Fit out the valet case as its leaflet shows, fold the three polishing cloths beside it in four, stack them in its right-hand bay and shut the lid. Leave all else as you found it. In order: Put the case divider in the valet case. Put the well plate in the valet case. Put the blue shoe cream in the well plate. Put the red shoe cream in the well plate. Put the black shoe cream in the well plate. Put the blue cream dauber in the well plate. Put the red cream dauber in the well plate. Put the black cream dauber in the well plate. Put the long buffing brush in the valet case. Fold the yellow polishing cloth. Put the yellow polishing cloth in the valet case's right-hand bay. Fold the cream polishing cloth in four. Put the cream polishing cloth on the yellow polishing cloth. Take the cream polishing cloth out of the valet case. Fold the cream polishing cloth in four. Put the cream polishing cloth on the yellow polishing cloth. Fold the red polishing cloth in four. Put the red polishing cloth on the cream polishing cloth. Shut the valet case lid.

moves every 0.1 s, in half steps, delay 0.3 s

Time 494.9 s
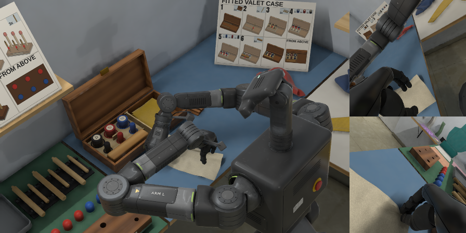C544 R465873579499600500459500409000t515538625i524550626m507550626r490540565l479539559e549829611 L508846557500600500457500410040t515481624i523426625m506426625r490460566l478461560e438804483

Rt504527487r500500497l500500498
R503498500r500500497l500500498
R503492500l500500498
R503482500r500501497l500501498
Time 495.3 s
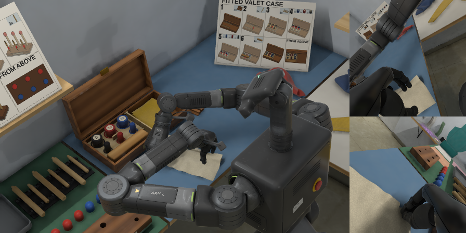C544 R465873579499600500459500409000t515544624i522549625m506546624r490540561l480539555e549829611 L508846557500600500457500410040t515481624i523426625m506426625r490460566l478461560e438804483

R504470501e499480507
R506462499i496485493l500501499 L503498500
R507458501r499501499l500501499
R512456501500502500500 L503500500
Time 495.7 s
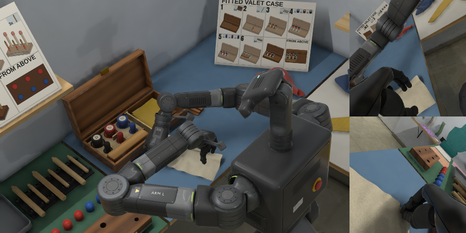C544 R465872579500600500459500409000t515544624i523549625m505545624r491540558l479540553e549828611 L508846557500600500457500410040t515481624i523426625m506426625r490460566l478461560e438804484

R515454504500506500500r499501499l500501499
R519456505500508500500t500501500i499501500m501504501r500500503l500500502
R523460506500510500500r500499505l501499504
R523460506500510500500t500511496i497495498m500498498r500499506l501498505
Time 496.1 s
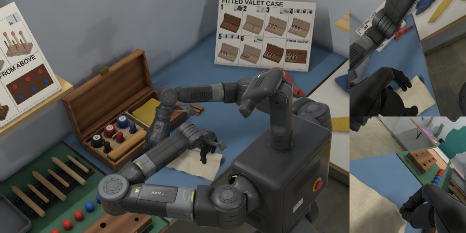C544 R467864579499600500459500409000t516545624i525548625m505546624r490541557l478541552e549824613 L508846557500600500457500410040t515481624i523426625m506426625r490460566l478461560e438804484

R522462504500508500500t501519492i496490496m499493496r500500502l501499502
R520468503498506499500t501519491m499492495r500501499l500500499
R516474502498506499500t501518492m499493496r500501497
R510482503500504500500t502518492i497489495l500501498
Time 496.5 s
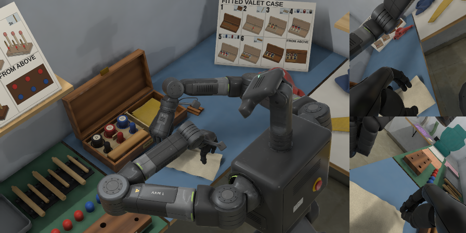C544 R471856580499600500453500412000t516544624i524551626m506549624r490541561l479540555e554821617 L508846557500600500457500410040t515481624i523426625m506426625r490460566l478461560e438804484

Rt502520491i497488495m500492496r500501498l500501498
Rt503521489i497487494m500492495r500501498
R501498498t502518491i497488495m499493496l500501499
Rt500514494i496490496m499495498
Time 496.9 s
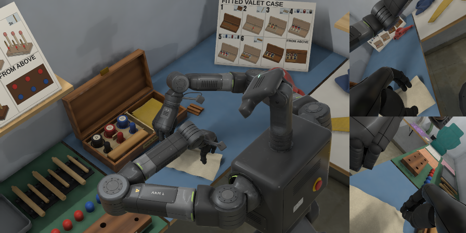C544 R474850581500600500449500414000t515546623i524551626m505547623r490541559l478540554e557819619 L508846557500600500457500410040t515481624i523426625m506426625r490460566l478461560e438804484

Rt503521489i494487494m501492496
R500500497500504500500t502515493i496491496m501495497r500500501l501499501
R497504498500510500500t501498499i500503499m501508501r500500503l500500502
R497510498500516500500t501482502i501514500m502520503r500500504l500499503e508500506
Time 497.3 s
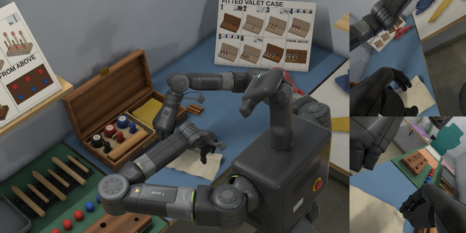C544 R474850581500600500449500414000t515548622i525551626m504546623r490542558l478542552e557819619 L508846557500600500457500410040t515481624i523426625m506426625r490460566l478461560e438804484

R494516498500520500500t500480502i501513500m501523503r500499503l501497504
R490520497500528500500t498478503i501510500m501518503r500499502l501498504
R488524496499534502500i500506500r500500502l501499504
R487526494500536503500r500500502l500500502
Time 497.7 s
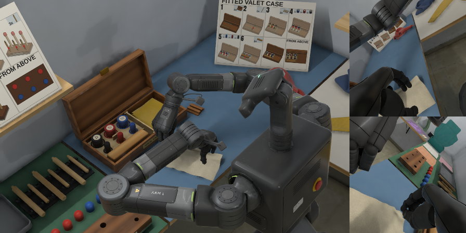C544 R473851581500600500444500417000t517547621i524557626m505551623r490542560l478541554e558819620 L508846557500600500457500410040t515481624i523426625m506426625r490460566l478461560e438804484

R488528496502536501500r500500502
R487528494500536500500
R487528494500538500500r500499501
R491530495500530500500r500499501
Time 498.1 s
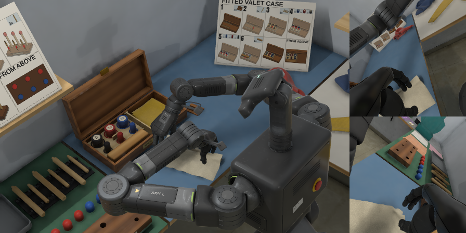C544 R470857580499600500427499432028t515525624i524568626m506569626r490542563l479539559e560821620 L508846557500600500457500410040t515481624i523426625m506426625r490460566l478461560e438804484

R492534497502522501500r500499501
R497536498502512501500
R500532497r500500501
R503522500
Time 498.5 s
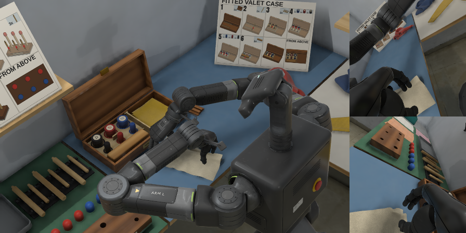C544 R467863579500600500412500453029t515525624i524569626m506569626r490541565l479539559e560824620 L508846557500600500457500410040t515481624i523426625m506426625r490460566l478461560e438804484

hold
R502500501500500500500
hold
R501498498
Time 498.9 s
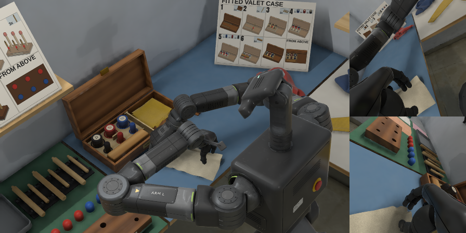C544 R467870579499600500410500457029t515525624i524569626m506569626r490540566l479539559e561828619 L508846557500600500457500410040t515481624i523426625m506426625r490460566l478461560e438804484

hold
R501500498
R501502498
R501506498
R503510500
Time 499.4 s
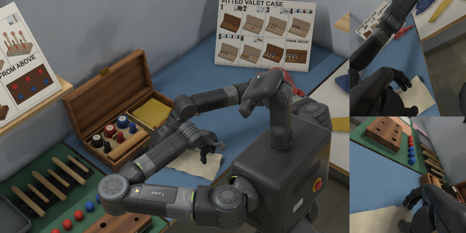C544 R467870579499600500410500457029t515525624i524569626m506569626r490540566l479539559e561828619 L508846557500600500457500410040t515481624i523426625m506426625r490460566l478461560e438804484

R503512500e500500500
R503510500
R500504500
R501504498
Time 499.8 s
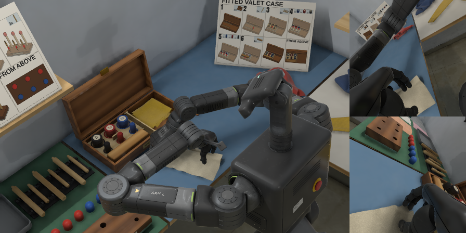C544 R467872579500600500410500457029t515525624i524569626m506569626r490540566l479539559e561829618 L508846557500600500457500410040t515481624i523426625m506426625r490460566l478461560e438804484

hold
hold
Rt500504500i500495500m500496500
Rt500505500i500493500m500495500
Rt500505500i500493500m500495500
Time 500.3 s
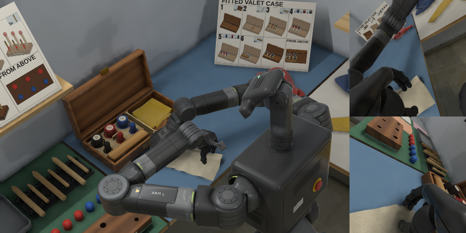C544 R467873579499600500410499457029t515524624i524569626m506568625r490540566l479539559e561828618 L508846557500600500456500410040t515481624i523426625m506426625r490460566l478461560e438804484

Rt500505500i500493500m500495500
Rt500505500i500493500m500495500
Rt500505500i500493499m500495500
Rt500505500i500493499m500495500
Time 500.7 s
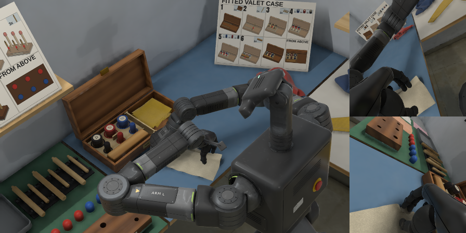C544 R467873579499600500410500457019t515528625i524562626m506563625r490540566l479539559e561828618 L508846557500600500457500410040t515481624i523426625m506426625r490460566l478461560e438804484

Rt501506500i500494500m500495500
Rt501506500i500495500m500495500
Rt501506500i499494499m500495500
Rt500507500m500495500
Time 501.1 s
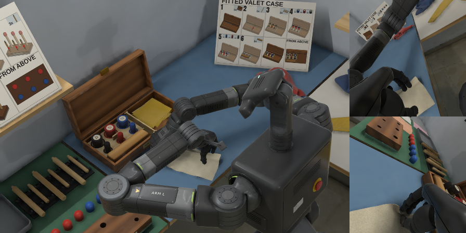C544 R467873579499600500410500457007t514533625i524553625m506557625r490540566l479539559e561828618 L508846557500600500457500410040t515481624i523426625m506426625r490460566l478461560e438804484

Rt500502499m500494500
Rt500506498i499498499m500497499
Rt502518494i497492497m499493496r500500498l500501499
Rt503529489i496488495m498490493r500500497l501501498
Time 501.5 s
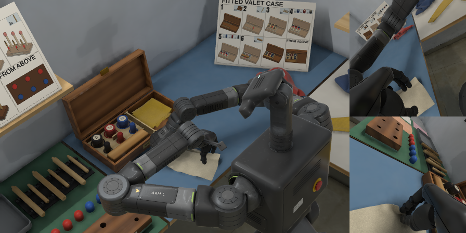C544 R467873579499600500410499457000t515536626i524550626m507552626r490540566l479539559e561828618 L508846557500600500457500410040t515481624i523426625m506426625r490460566l478461560e438804484

Rt504535485i495484493m498486492l501501497
Rr500500497
Rm500488493r500500497l500500498
Rt505530486r500500497l500500498
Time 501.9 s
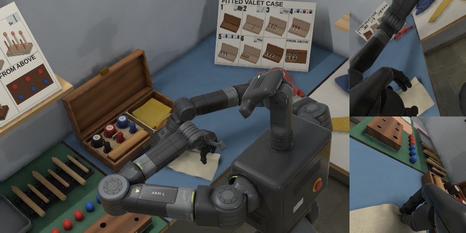C544 R467873579499600500410500457000t514539625i524548625m505549625r490540564l479540558e561828618 L508846557500600500457500410040t515481624i523426625m506426625r490460566l478461560e438804484

Rt505523488r500500497l500500498
R503502500l500501498
R503496500r500501497l500501498
R503488500l500501498
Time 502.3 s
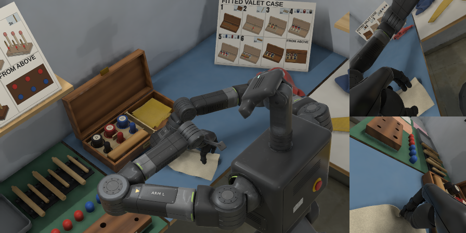C544 R467873579499600500410499457000t514547623i522545624m506549625r490540561l479540555e561828618 L508846557500600500457500410040t515481624i523426625m506426625r490460566l478461560e438804484

R504474498l500501498
R506462499r499501499
R504456501r499501499
R504456501
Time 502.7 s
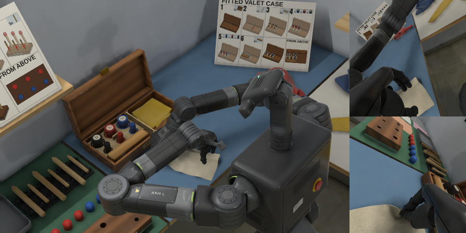C544 R467872579500600500410500457000t514547623i522545624m506550625r490541557l479541552e561828619 L508846557500600500457500410040t515481624i523426625m506426625r490460566l478461560e438804484

R503464500r500501499
R503474500
R503486500t503512495i500497498m499493496r500501500l500500501
Rr500500501
